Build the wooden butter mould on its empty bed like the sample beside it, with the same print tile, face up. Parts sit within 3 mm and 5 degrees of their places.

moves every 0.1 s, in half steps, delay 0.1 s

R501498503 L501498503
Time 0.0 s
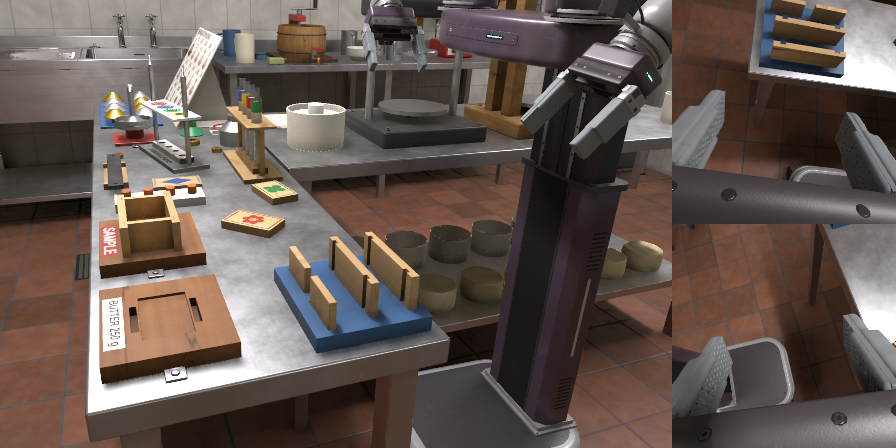C523 R532535542515573433403498476094e526424583 L569541428434573484470495595094e607430448

B503501495
B510505483
R497500501 B521509466
B530513450
B538515439
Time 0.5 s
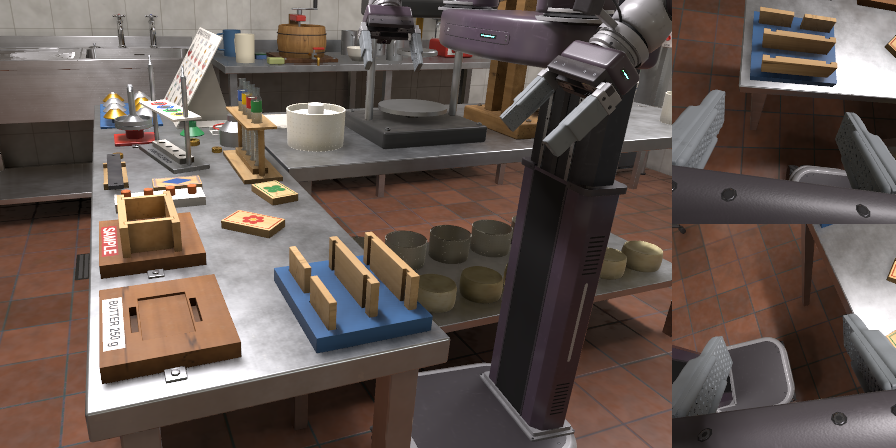C523 R526534544509573432401498485094e523424584 L553540427432573489479495598094e592430443

B542516433
B543516431
B540516434
B535514442
R507498505 B527511455
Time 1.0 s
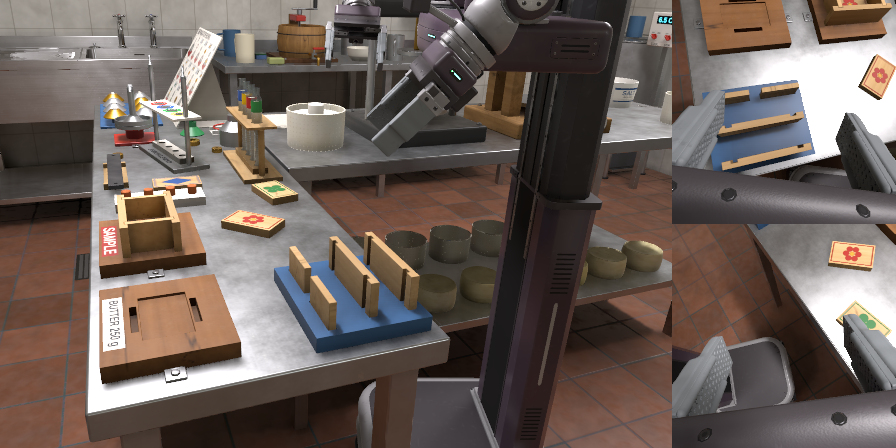C523 R506535548493573432400498508094e514424588 L505541427432573506503495600094e548430434

B517507471
hold
hold
hold
hold
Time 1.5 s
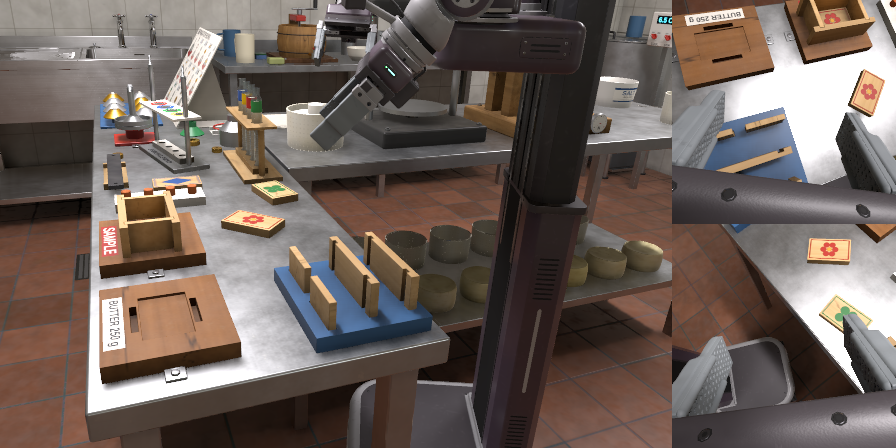C523 R505535550489573432401498513094e513423589 L497540430432573509508495600094e539430434

hold
hold
hold
hold
hold
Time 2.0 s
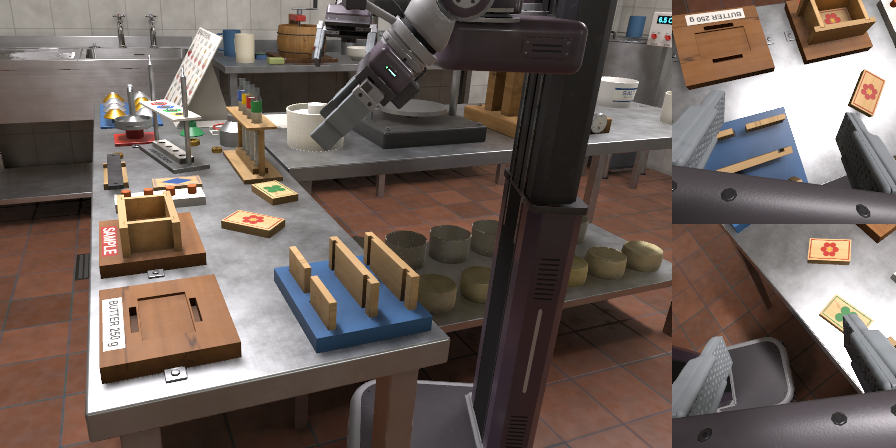C523 R503535550490573432401498513094e513424589 L496541429432573509508495600094e539430434

hold
hold
R499504502 L499504502
R499516502e500518500 L499516502e500518500
R502532501e500534500 L501532503e500534500
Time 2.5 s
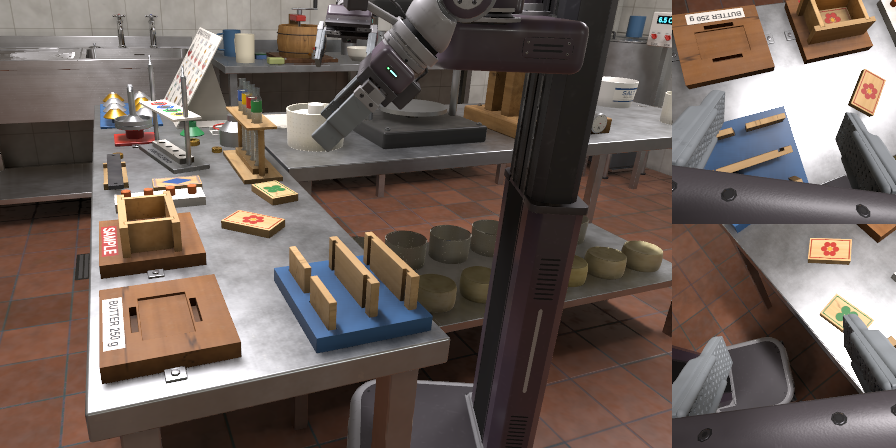C523 R503536550490573432401498513094e512425589 L496542429432573509508495600094e539432434

R504546501e497546501 L502544501e501546498
R501552503e493552502 L502550501e498552495
R501550503e497550501 L501548503e499550497
R502546501e500548500 L501546503e500548500
R502544501e503544499 L502542501e499544502
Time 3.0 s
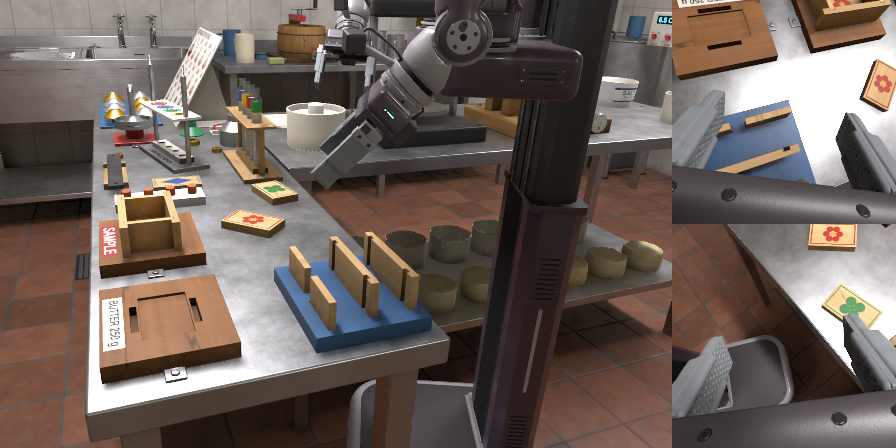C523 R504551550490573432401498513094e512438589 L496557429432573509508495600094e539444433

R501542503e503544499 L502542501e501544503
R501536503e507538498 L501536503e502538505
R501522503e509524499 L501522503e502524507
hold
hold
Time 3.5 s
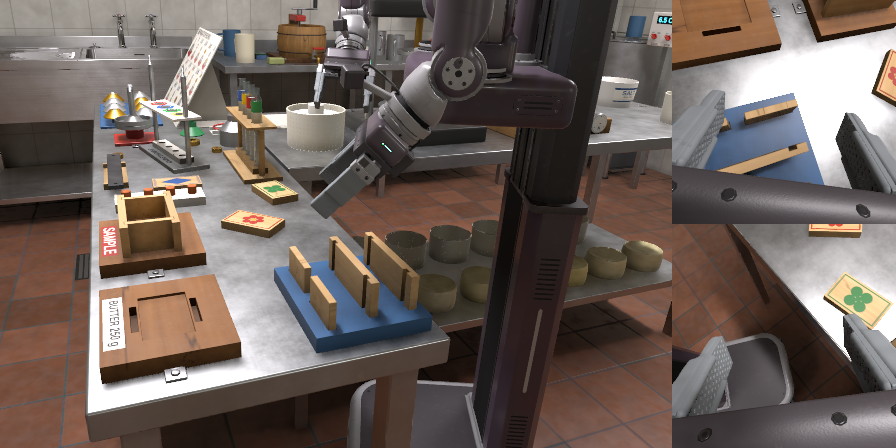C523 R504557550490573432401498513094e513446589 L496563429432573509508495600094e539452434

R502500501
hold
hold
L494504515499502497486
L486510531500504496500
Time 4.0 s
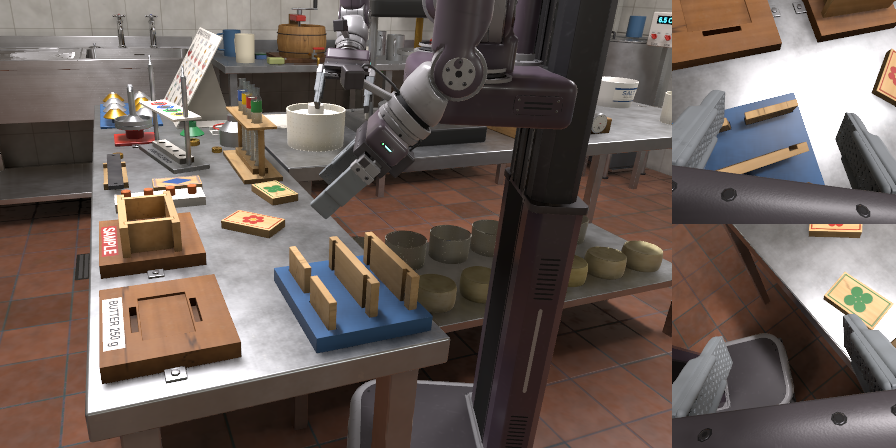C523 R504557549490573432401498513094e513446589 L496563430433573509508495600083e538452434

L473518554498508493500
L462526571497512490500
L455532583496514488500
L452534589495514485500
L453536593495514485500
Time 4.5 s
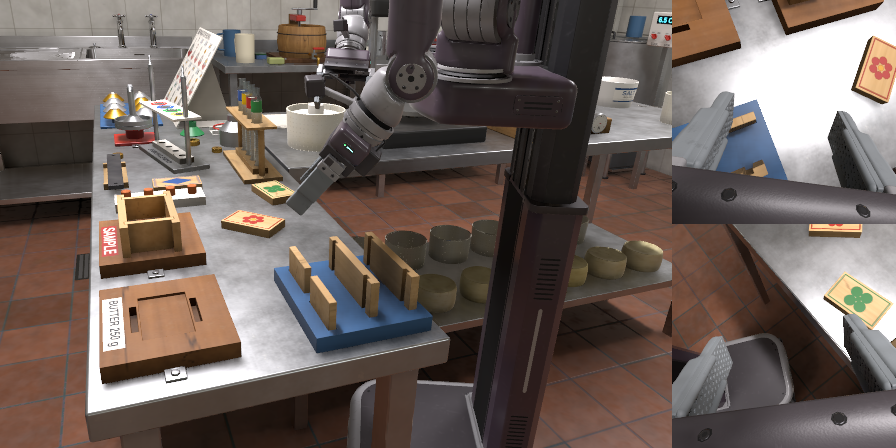C523 R504557550490573432401498513094e513446589 L485571448441580514518496598080e522455444

L453536593494514487500
L452534591494514487500
L452534591494514487500
L450534590494516489500
L451536588494516489500
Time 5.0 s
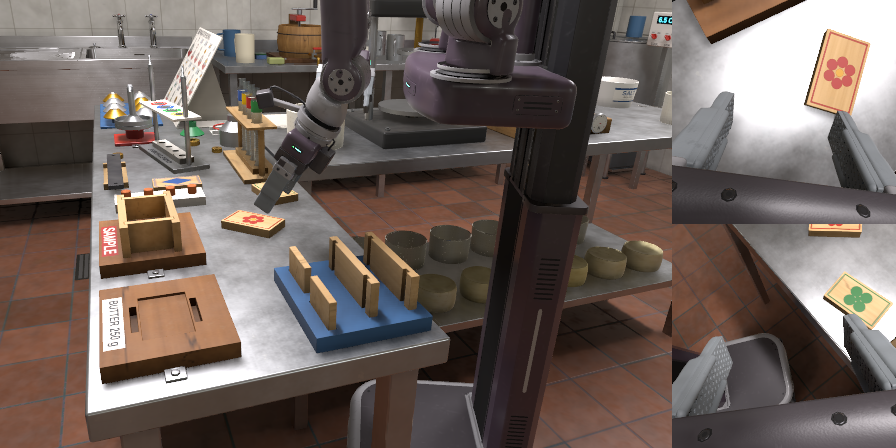C523 R504557550490573432401498513094e513446589 L472581472454587516530499595080e503461465

L455536581495514490500
L462536571495512492500
L472532549496508494500
L485528528499504497500
L493516512500502500500
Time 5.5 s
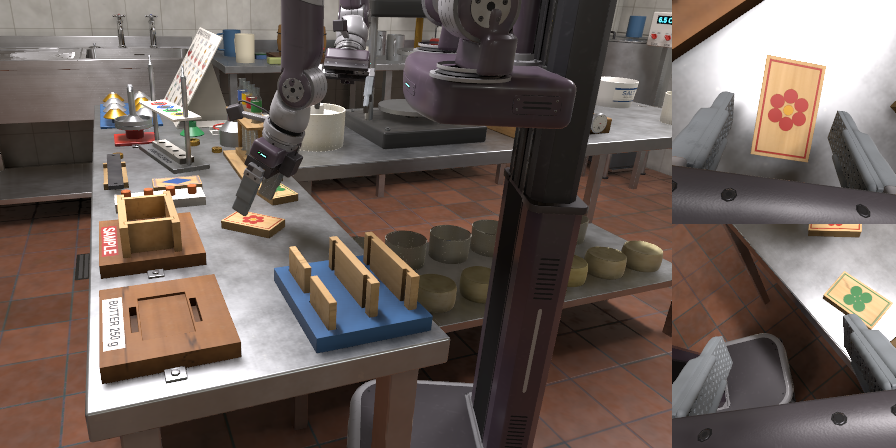C523 R504557550490573432401498513094e513446589 L462591489462591516538500592080e494469480

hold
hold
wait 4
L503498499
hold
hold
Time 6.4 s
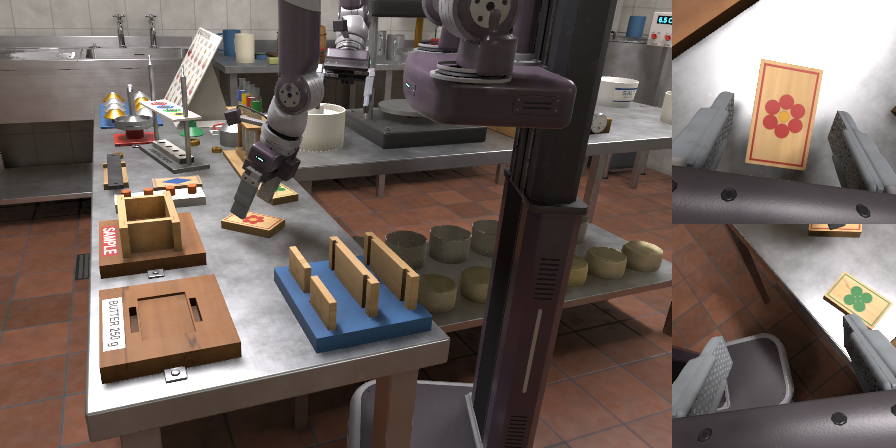C523 R504557550490573432401498513094e513446589 L462591489462591516539500592080e494469480

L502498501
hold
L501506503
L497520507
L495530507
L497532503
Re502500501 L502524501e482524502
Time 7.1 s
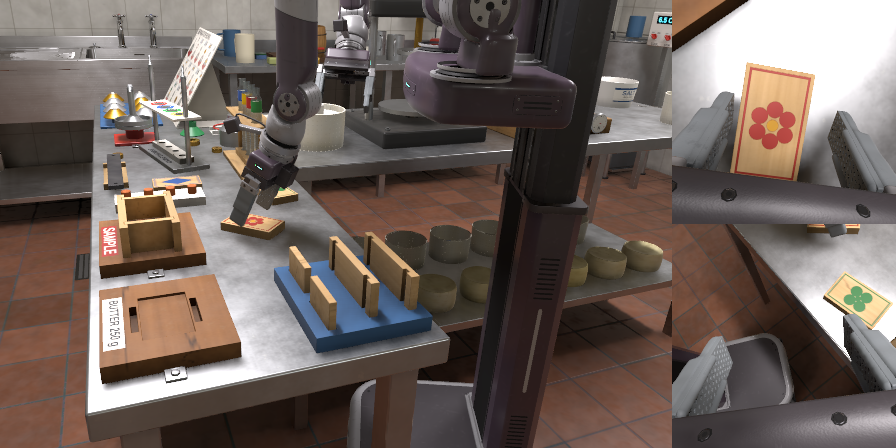C523 R504557550490573432401498513094e513446589 L461596490461591516539500592080e492474481

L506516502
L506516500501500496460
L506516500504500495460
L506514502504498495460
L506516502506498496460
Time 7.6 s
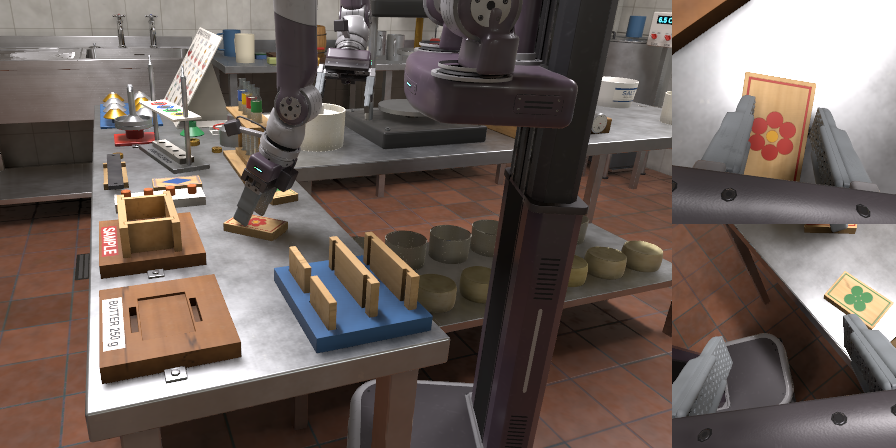C523 R504557550490573432401498513094e513446589 L461596490460591514539503592045e491475482

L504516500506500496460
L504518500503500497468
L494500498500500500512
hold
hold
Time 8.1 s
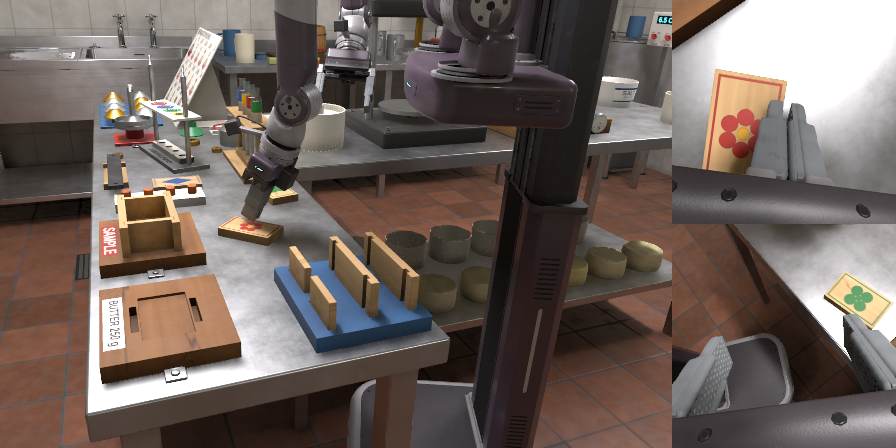C523 R504557550490573432401498513094e513446589 L461596490461591514538502592021e491474482

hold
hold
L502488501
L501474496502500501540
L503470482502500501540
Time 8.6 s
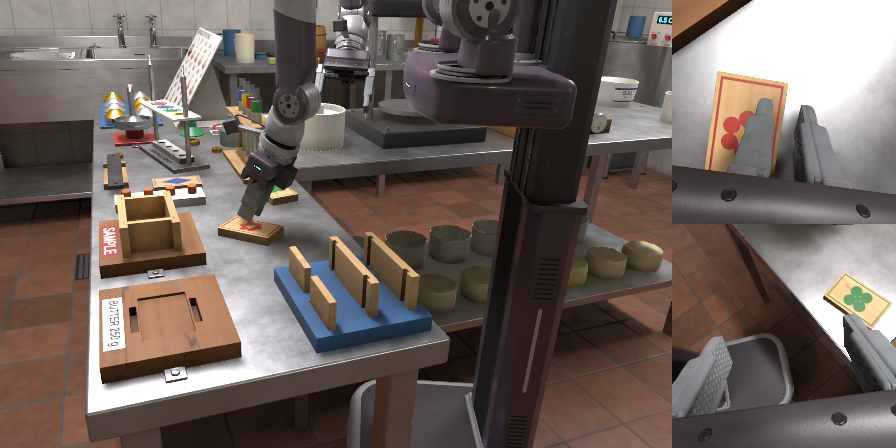C523 R503557550490573432401498513094e513446589 L461593489461591515538501592021e492472481

L505474465502500501540
L506486462503498499540
L502494467503498499540
L501500481500500500540
L502500494500500500540
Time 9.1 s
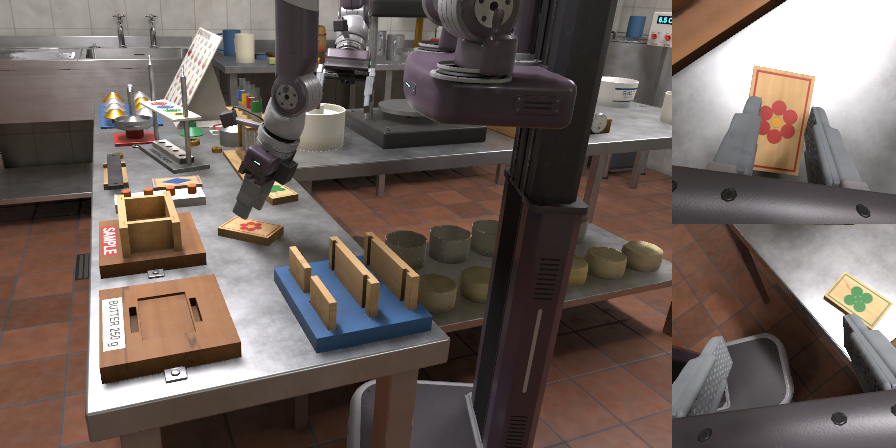C523 R504557550490573432401498513094e513446589 L461590482461591516538500593061e493469474

L504498501500500500519
L504498501
hold
hold
L501514498498500499500
L501530498
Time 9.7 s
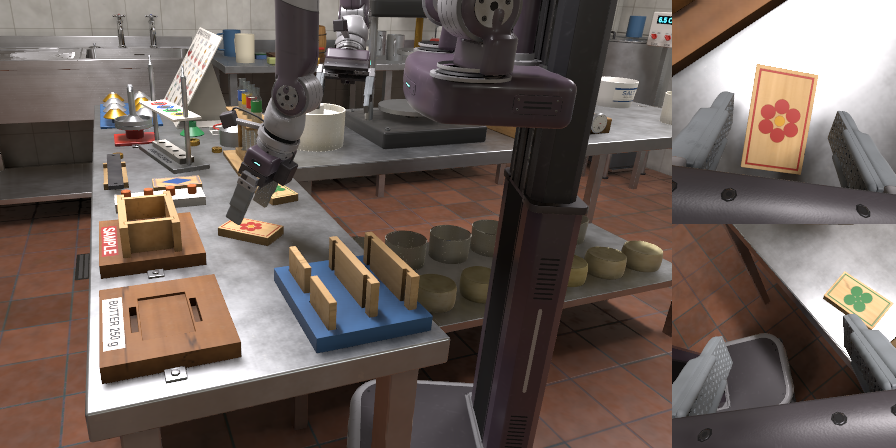C523 R504557550490573432401498513094e513446589 L461591482461591516538500593080e493470474

L503536499
L502530501
L502518501
hold
L503500499
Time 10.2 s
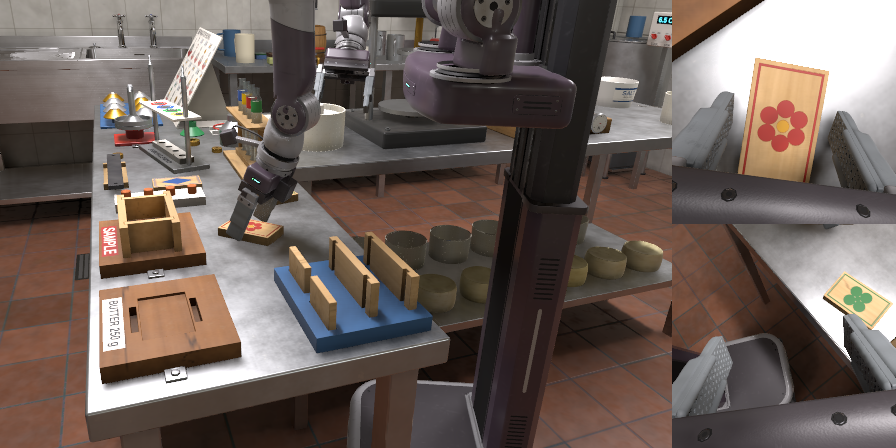C523 R504557550490573432401498513094e513446589 L461598482462591515538500593080e491476474

hold
L502498501500500500460
L500498500500500500460
L500498500500500500460
L502500501500498500490
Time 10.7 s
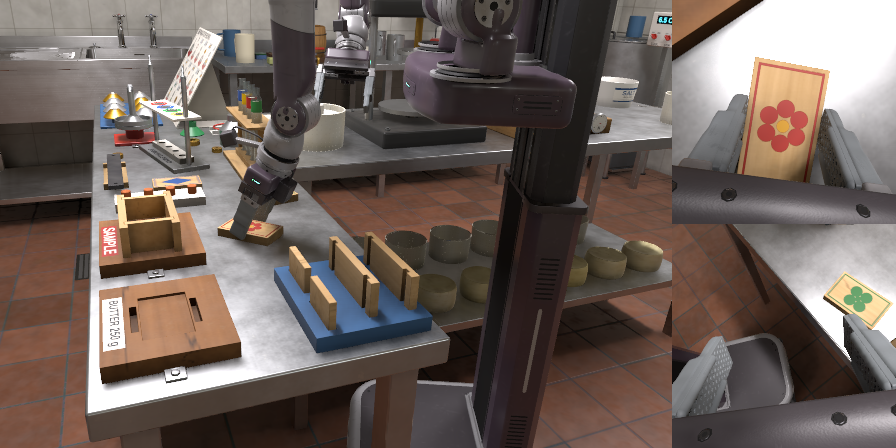C523 R504557550490573432401498513094e513446589 L461598481462591515538500593059e491477474

L502500501500500500490
L502498501500500500490
hold
hold
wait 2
L503484499
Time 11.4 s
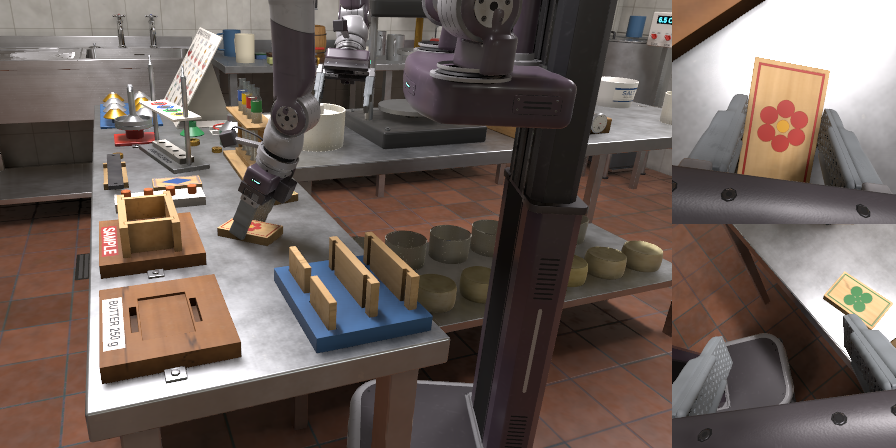C523 R504557550490573432401498513094e513446589 L461598481461591515537500593059e491476474

L503464499
L501438496500496500500
L500420489500490500500
L493412469500474500500
L488418448500456500500
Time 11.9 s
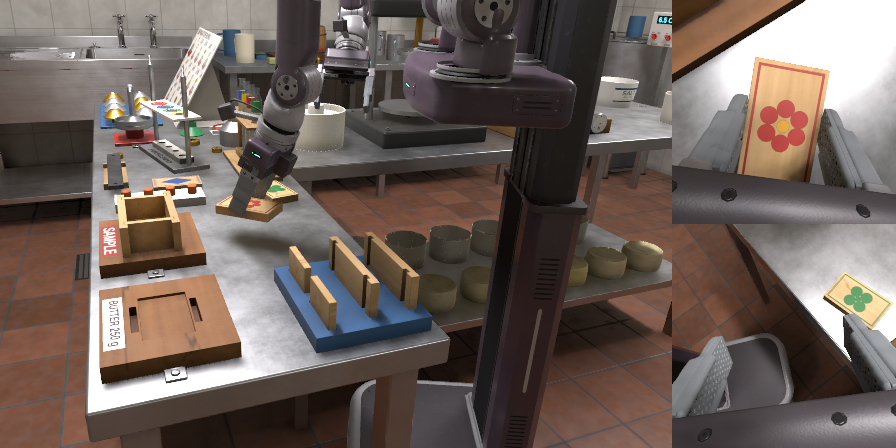C523 R504557550490573432401498513094e513446589 L461582478460591512529500596059e497462474

L485448430502440501500
Re498500499 L482478420502434501500e523494490
L484496431500444500500
L490502449499456502500
L493502458499464502500
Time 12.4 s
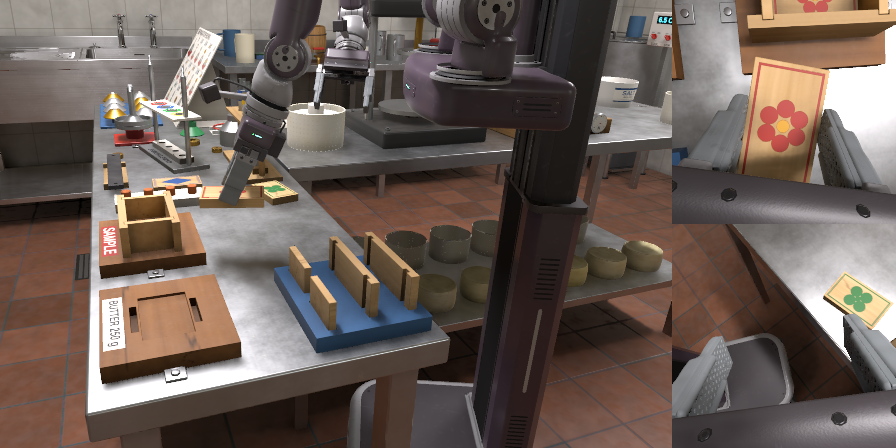C523 R503557550490573432401498513094e513446589 L456576461459591493481498598059e507460473

L496502460499464502500
L492502448500454500500
Re498500499 L490504427500440500500e529558503
L487506413497430501500
L485508411497428503500e469530481
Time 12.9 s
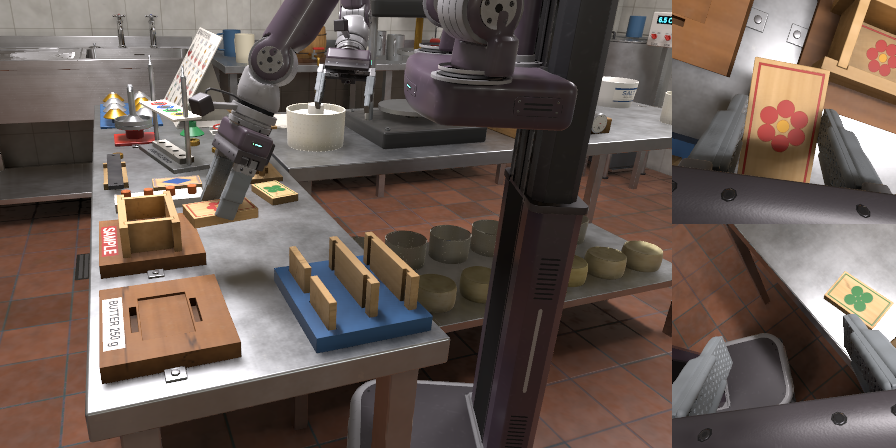C523 R504557550490573432401498513094e513446589 L454578446466591476439498579059e518474474

L487506413497428503500e456524476
L488504416497428501500e449524471
L488506416497428501500
L490506417497428503500
L489506418497428503500
